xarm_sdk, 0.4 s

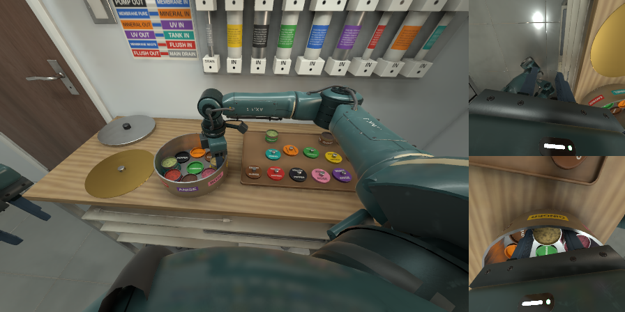R 468 -150 860, 0 0 -100, -99 16 0, 55. L 383 265 950, -1 0 -100, 71 -70 0, 36. Base. Head -26 44. Camera 103 -36 1252, 64 -31 -70, -44 -90 0
right.set_servo_cartesian([468.0, -150.2, 860.4, 179.9, -0.2, -99.4])
right.set_gripper_position(427)
left.set_servo_cartesian([382.8, 264.7, 949.6, -180.0, 0.4, 45.3])
left.set_gripper_position(275)
base.move(0.0, 0.0, 0.0)
head.move(-26.1, 44.2)

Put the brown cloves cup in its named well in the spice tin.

right.set_servo_cartesian([463.5, -177.5, 925.6, 180.0, -0.2, -97.9])
left.set_servo_cartesian([382.7, 264.8, 949.7, -180.0, 0.4, 45.3])
base.move(-0.1, 0.0, 0.0)
